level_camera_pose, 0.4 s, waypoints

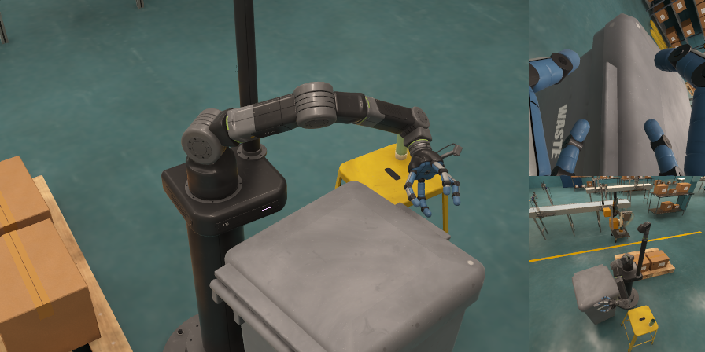R 405 1288 1496, 15 36 -92, -95 -20 -23, 97, tips 0 -57 147, 57 0 147, 0 57 147, -57 0 147. Camera 2183, -2 62 78, 100 4 0
R601822624515536408405480477097t500500500i500500500m500500500r500500500

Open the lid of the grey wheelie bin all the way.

R599826611504536407403480488098
